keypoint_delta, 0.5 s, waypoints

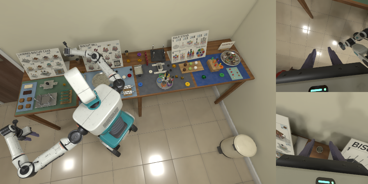R -706 1183 1074, -24 74 62, 93 0 36, 64. L -873 1213 204, 0 100 0, 86 0 51, 52. Base. Camera 2175, -1 89 45, 100 2 0

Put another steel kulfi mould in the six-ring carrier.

R496612500 L500500500 B500500500
